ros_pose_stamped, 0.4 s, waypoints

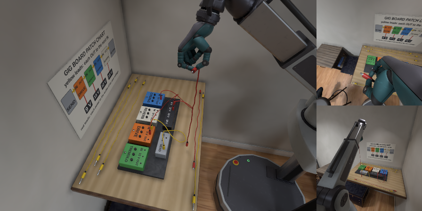R 589 254 579, -45 49 -75, 86 0 -52, 0, tips 18 38 103, 19 59 104, 7 33 70, -8 28 64, -17 31 56. Base. Camera 541 708 902, 24 -65 -72, -94 -34 -1
pose: {position: {x: 0.5890, y: 0.2539, z: 0.5794}, orientation: {x: -0.709, y: -0.610, z: 0.012, w: 0.354}}
gripper: {position: 0.0000}
thumb: {thumb_x: 0.0180, thumb_y: 0.0379, thumb_z: 0.1033}
index: {index_x: 0.0188, index_y: 0.0588, index_z: 0.1039}
middle: {middle_x: 0.0067, middle_y: 0.0327, middle_z: 0.0699}
ring: {ring_x: -0.0075, ring_y: 0.0284, ring_z: 0.0638}
little: {little_x: -0.0168, little_y: 0.0311, little_z: 0.0561}
base: {forward: 0.0000, left: 0.0000, turn_left: 0.000}

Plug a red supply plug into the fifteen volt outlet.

pose: {position: {x: 0.5884, y: 0.2537, z: 0.5791}, orientation: {x: -0.709, y: -0.610, z: 0.012, w: 0.354}}
thumb: {thumb_x: 0.0188, thumb_y: 0.0445, thumb_z: 0.0992}
index: {index_x: 0.0195, index_y: 0.0534, index_z: 0.1010}
middle: {middle_x: 0.0066, middle_y: 0.0328, middle_z: 0.0701}
ring: {ring_x: -0.0078, ring_y: 0.0285, ring_z: 0.0634}
little: {little_x: -0.0162, little_y: 0.0311, little_z: 0.0567}
base: {forward: -0.0005, left: -0.0005, turn_left: 0.000}
